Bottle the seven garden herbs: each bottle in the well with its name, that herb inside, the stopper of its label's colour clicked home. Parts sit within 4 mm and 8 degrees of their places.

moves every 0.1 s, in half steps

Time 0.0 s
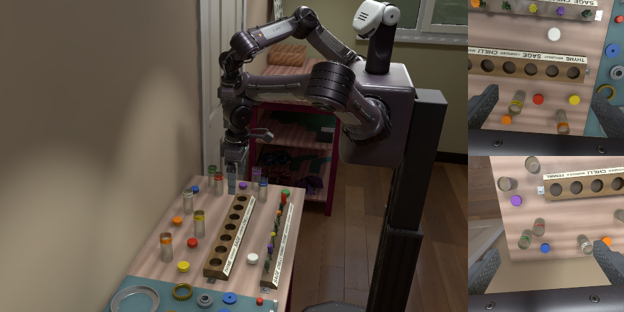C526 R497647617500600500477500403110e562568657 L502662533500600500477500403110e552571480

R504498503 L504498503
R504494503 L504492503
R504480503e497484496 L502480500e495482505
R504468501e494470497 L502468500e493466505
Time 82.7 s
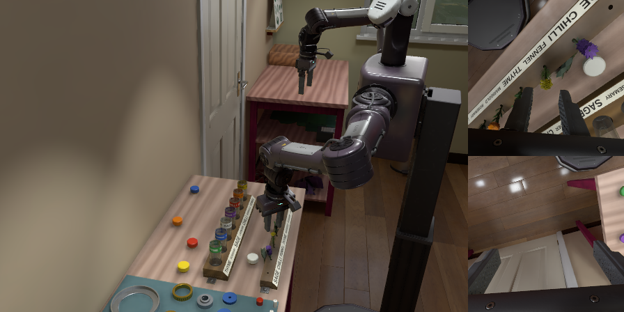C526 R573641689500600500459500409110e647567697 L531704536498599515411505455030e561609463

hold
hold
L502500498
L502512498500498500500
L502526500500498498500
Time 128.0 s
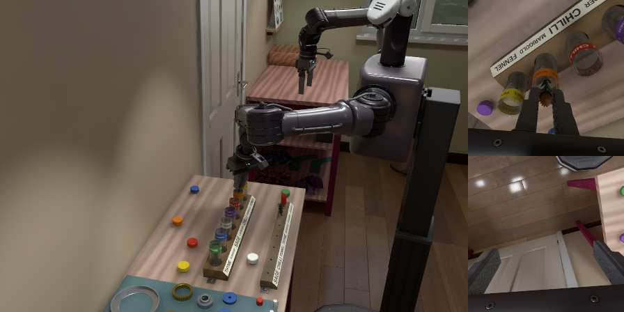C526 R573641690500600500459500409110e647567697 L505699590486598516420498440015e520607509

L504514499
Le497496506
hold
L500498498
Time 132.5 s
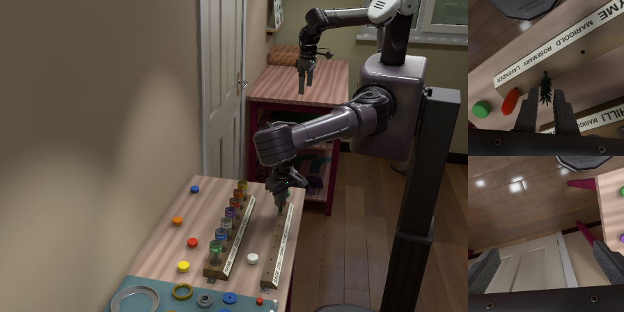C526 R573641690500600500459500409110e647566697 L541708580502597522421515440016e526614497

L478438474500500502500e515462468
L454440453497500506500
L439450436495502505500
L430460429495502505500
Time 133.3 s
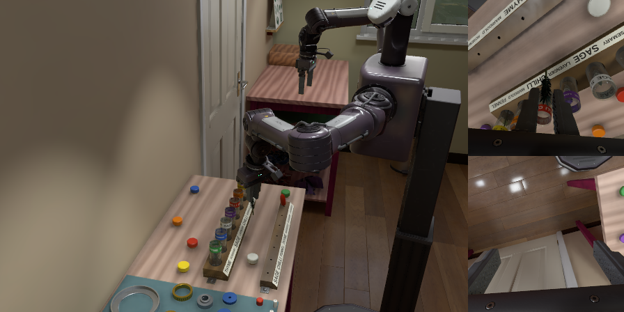C526 R573640689500600500459500409110e647566697 L515689555495598518420507441015e543606475

L430466429495500505500
L428466429495500505500
L430470429497500506500
L431474431497500506500
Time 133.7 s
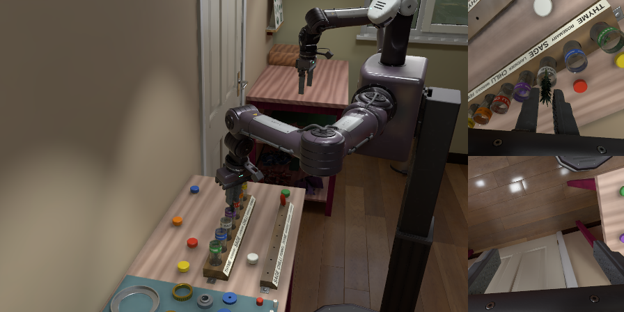C526 R573640689500600500459500409110e647566697 L497681537491598516420502441015e549606470

L446490443495500505500
L467516467
L486526486497500504500
L497512495
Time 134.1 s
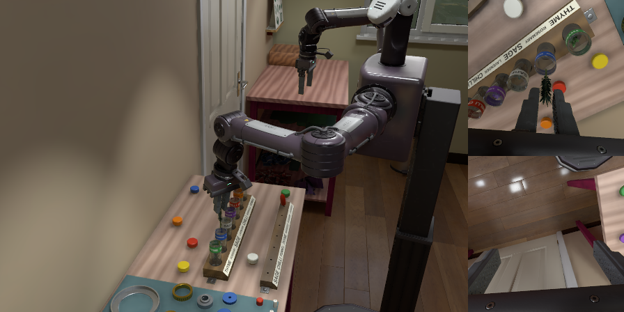C526 R573640689500600500459500409110e647566697 L490684530489598514419499441015e549606470

hold
hold
hold
hold
L502500502
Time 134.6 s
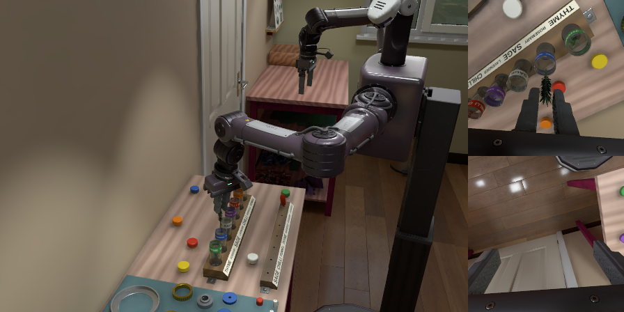C526 R574640689500600500459500409110e647566697 L490684530488598513419499441015e549606470

hold
L504498503
hold
hold
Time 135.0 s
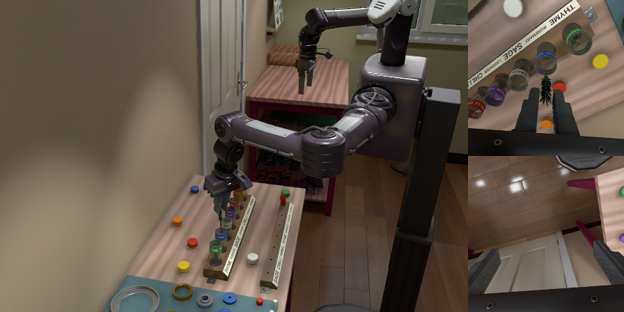C526 R573640689500600500459500409110e647566697 L490684531488598513419499441015e549606470

hold
L505506497504500503500
L507514495507500505500
L509528493
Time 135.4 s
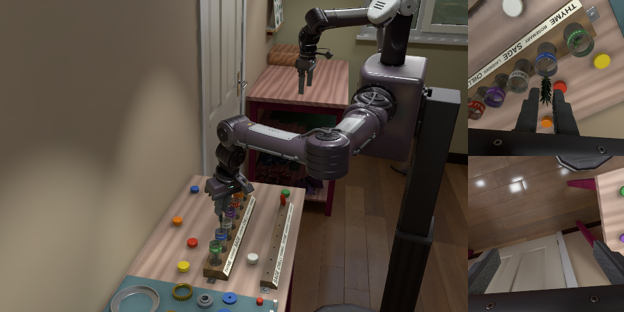C526 R573640689500600500459500409110e647566697 L491687530486598517419499441015e552607468

L505540497
L502548500
L502548500
L502544500
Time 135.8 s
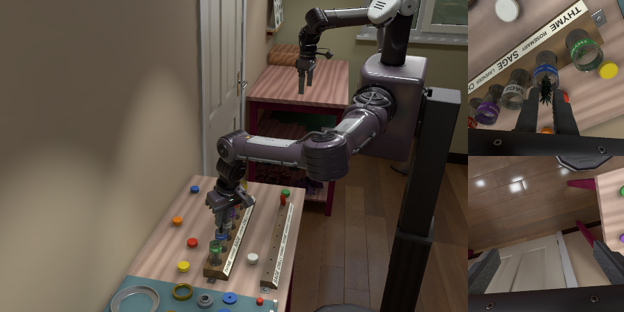C526 R573640689500600500459500409110e647566697 L491697530487598516419499441015e551608469

L504534501
L504518499
hold
L502498500
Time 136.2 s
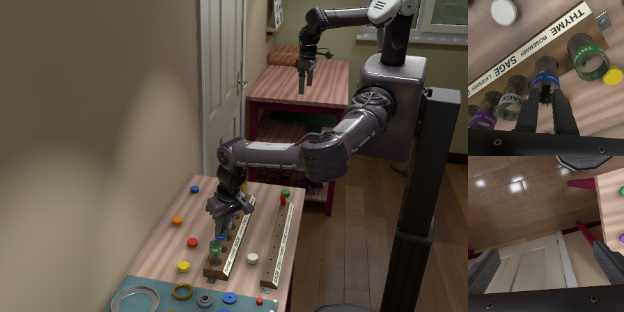C526 R573640689500600500459500409110e647566697 L491701530486598517419499441015e550608469

hold
L502498500500500500515
hold
hold
hold
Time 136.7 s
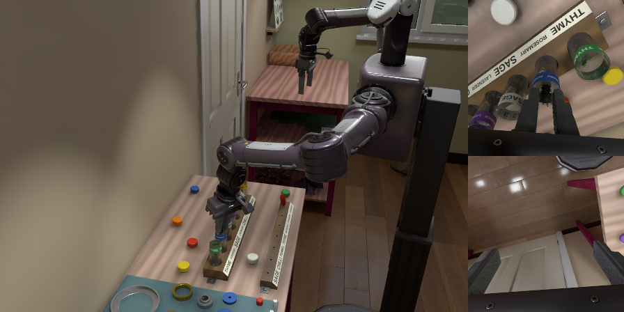C526 R573640689500600500459500409110e647566697 L491701530486598517419499441015e550608469

hold
L502498500
L505496505
L521490523e491492505
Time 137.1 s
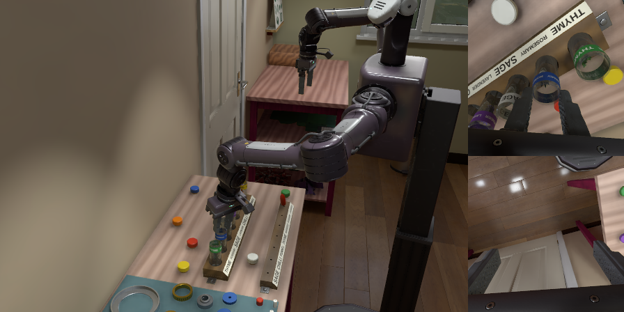C526 R573640689500600500459500409110e647566697 L491701530486598517419499441030e550608469

L538484544500500498500
L553488565503500494500
L565496576503500492500
L569500583503500494500e462498527
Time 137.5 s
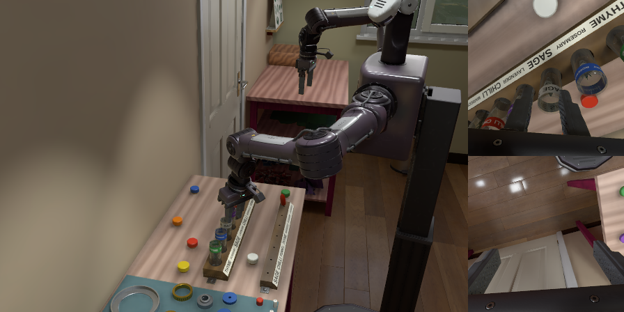C526 R574640689500600500459500409110e647566697 L502699544490598518420503441030e547608472

L569502583503500494500e457496534
L569504581503500494500e453498542
L569506579503500492500e450498549
L569504581503500492500e449502557
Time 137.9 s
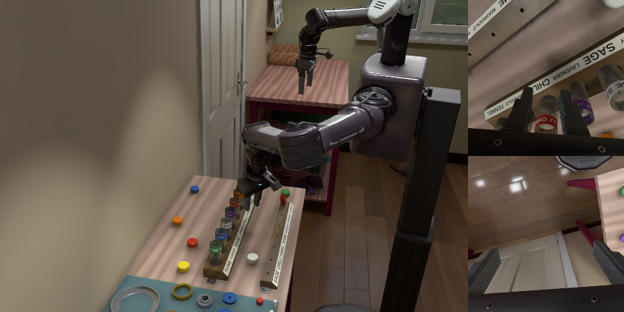C526 R573640689500600500459500409110e647566697 L517700562494598520420507441030e537607480

L569506581503500494500e450510565
L569506581503500494500e449508571
L567506581503500492500
L567506579503500492500
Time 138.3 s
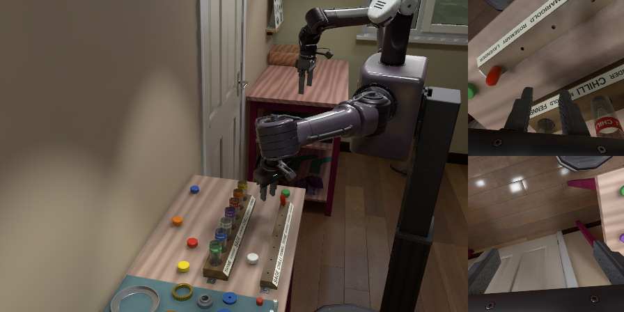C526 R573640689500600500459500409110e647566697 L531702580499598521420512441030e526609496

L564506572503500494500
L554506561503500494500
L538506544503500496500e484508556
L521504521502500498500
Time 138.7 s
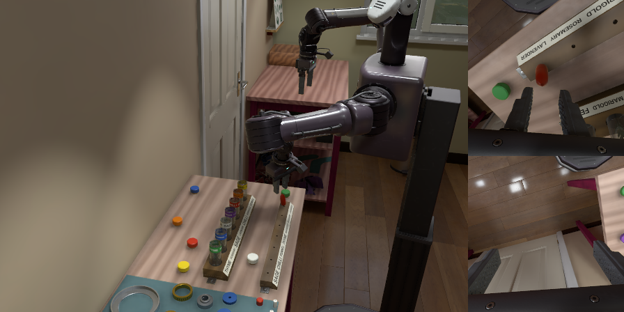C526 R574641690500600500459500409110e647566697 L542703593503597523421516441030e520612512

hold
hold
hold
hold
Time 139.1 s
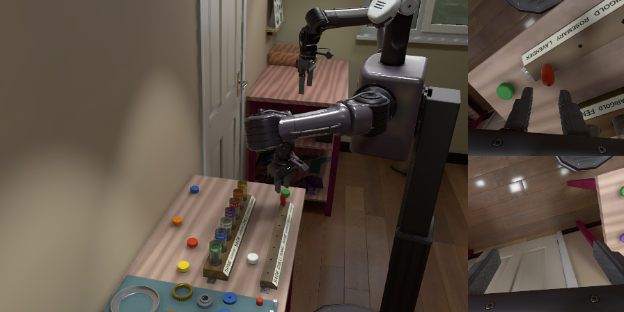C526 R574640689500600500459500409110e647566697 L544704595503597523421517441030e519612512

hold
L500500498
L499500496
hold
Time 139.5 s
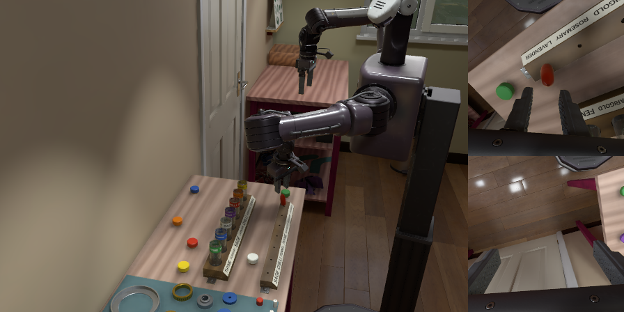C526 R574641690500600500459500409110e647566697 L543704595503597523421517441030e520612512

hold
hold
hold
L506516501
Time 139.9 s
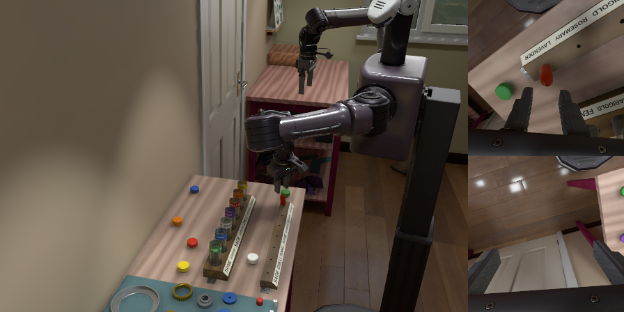C526 R574640690500600500459500409110e647566697 L543704595503597523421517441030e520612512

L510530501500500498500
L510532501
L506524499
L504512499
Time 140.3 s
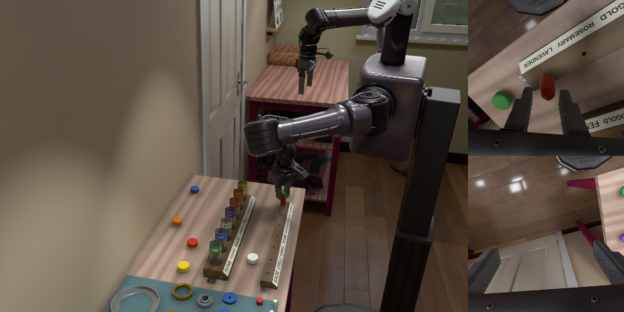C526 R574641690500600500459500409110e647566697 L545710595504597523421518441030e520616513

L502504498
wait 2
L500498498500500500497
L500498498500500500496
hold
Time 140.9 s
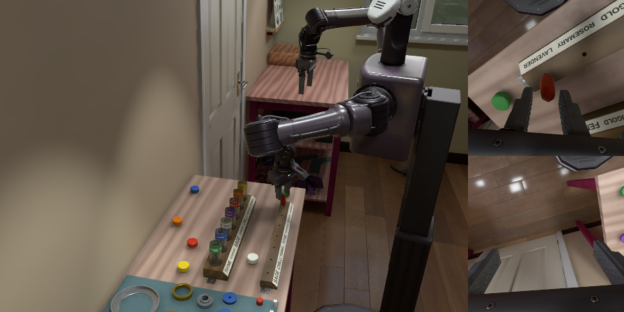C526 R574640690500600500459500409110e647566697 L545711595504597523421518441030e520616513

hold
hold
L502498498500500500497
hold
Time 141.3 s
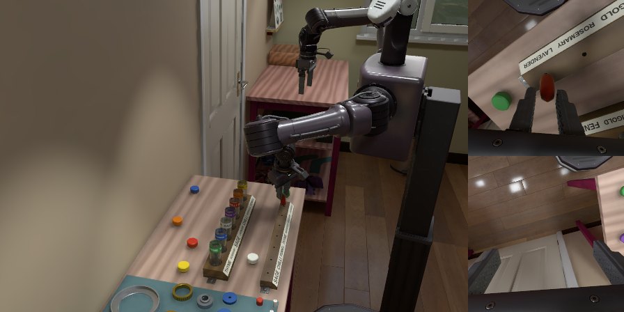C526 R574641690500600500459500409110e647566697 L545711595504597523421518441023e520616514

L502500498500500500497
hold
L501500496502500500497
hold
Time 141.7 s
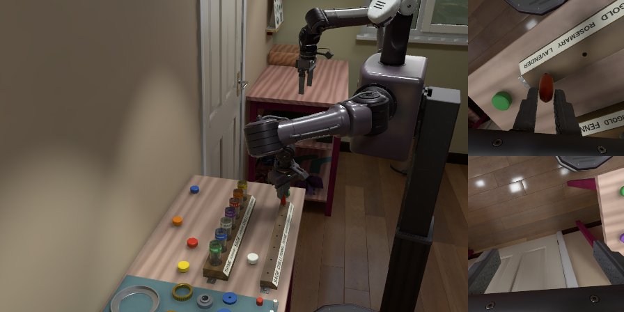C526 R574641690500600500459500409110e647566697 L545711595504597524421518441018e520616513

hold
L500494498
L495468495498500502497
L483442489498500502496
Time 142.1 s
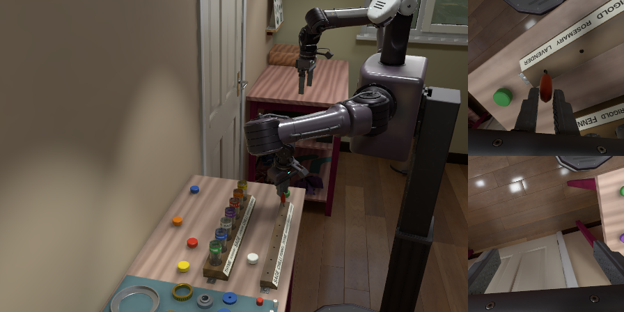C526 R574641690500600500459500409110e647566697 L544706595504597523421517441015e520615513

L455436477497500504500e504454470
L428442465495500507500
L417448459495500509500
L415450459495500507500
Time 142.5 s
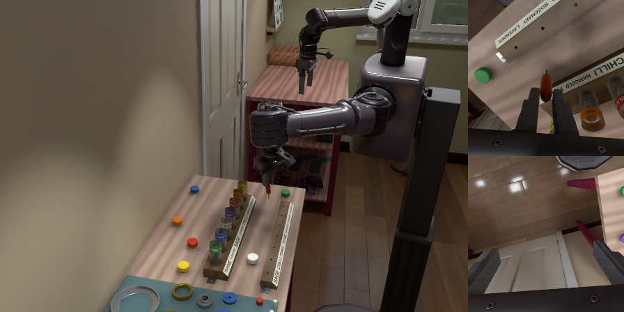C526 R574640690500600500459500409110e647566697 L528694588499598520420511440015e522606504

L413452461495500507500
L413452461495500509500
L417456461495500509500e511474483
L422464464495500507500
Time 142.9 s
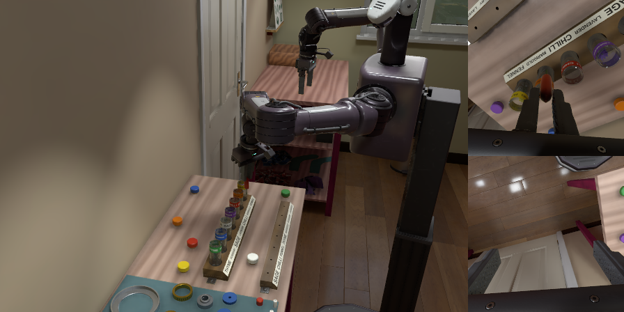C526 R573640689500600500459500409110e647566697 L508684579493598516420504440015e525600497

L440488471495500505500
L460508482497500506500
L481510491
hold
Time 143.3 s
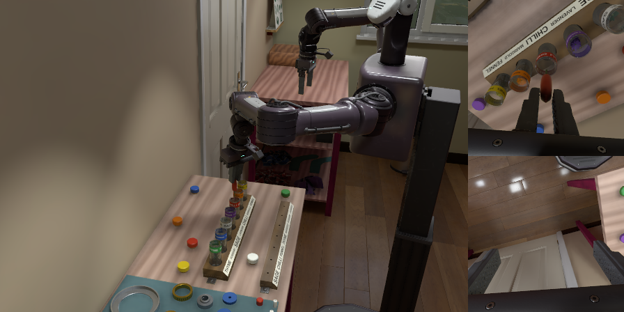C526 R573641689500600500459500409110e647566697 L500684576490598514420501440015e526600496

L504500499
hold
hold
hold
L502498500
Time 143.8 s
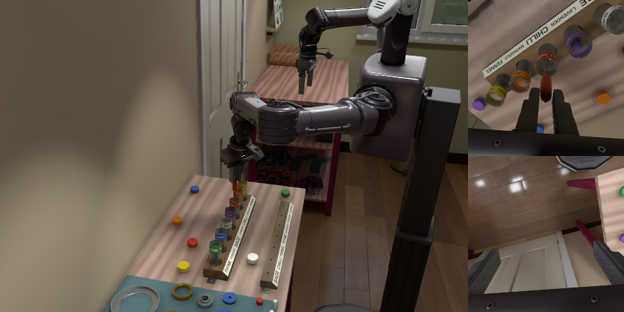C526 R574640689500600500459500409110e647566697 L501684576490598514420501440015e526600496

hold
hold
hold
L505520497500500502500
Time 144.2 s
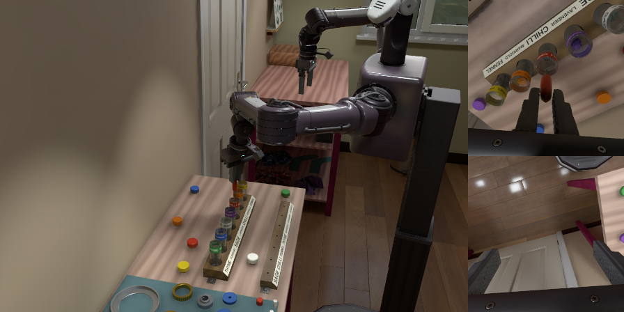C526 R573640689500600500459500409110e647566697 L501684576490598514420501440015e526600496

L507544497501500504500
L505556497501500504500
L502554498
L502548498
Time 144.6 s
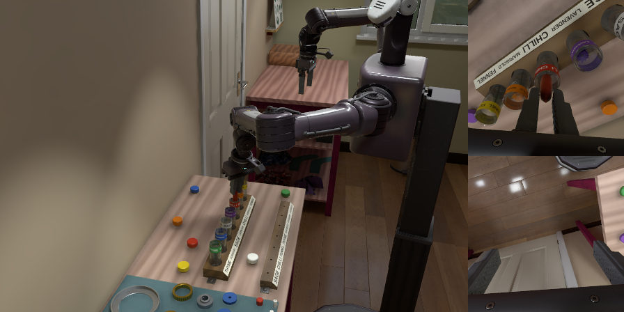C526 R573640689500600500459500409110e647566697 L502697576488598515420499440015e525605497

L502540498e494510511
L502522498
hold
L502498498
hold
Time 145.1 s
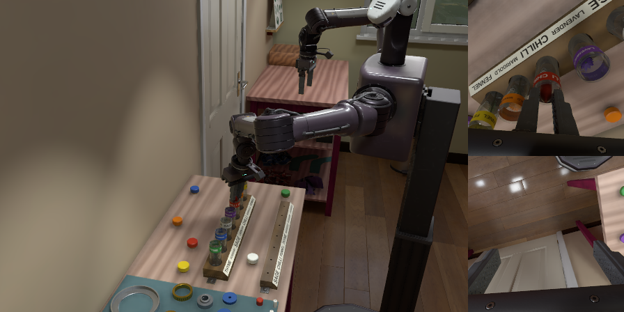C526 R574640689500600500459500409110e647566697 L502701576488598515420499440015e525606498

L500498498500500500540
L500498498500500500540
L502498498500500500540
L502498498500500500540
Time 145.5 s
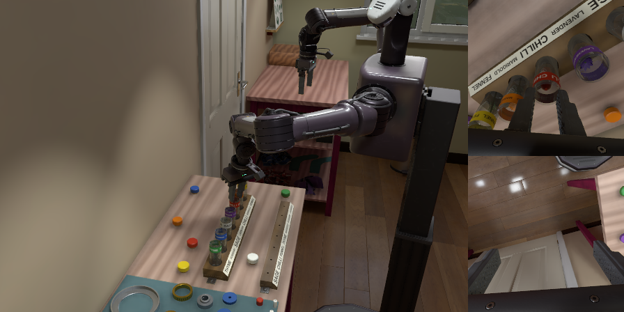C526 R573640689500600500459500409110e647566697 L502701575488598515420499440025e525606498

L502498500500500500531
hold
L502500498
hold
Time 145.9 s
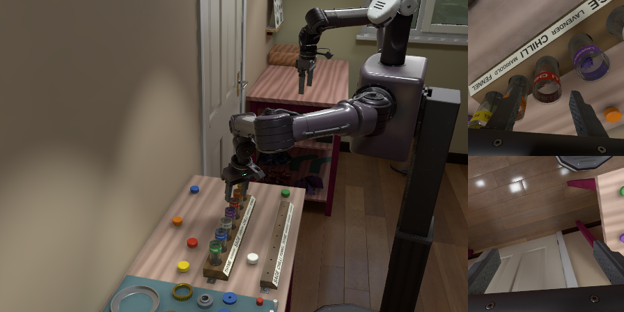C526 R574640689500600500459500409110e647566697 L502701576488598515420499440056e525606498

L499498496
L483490481498500500500
L463484466496500497500
L445488449495500495500
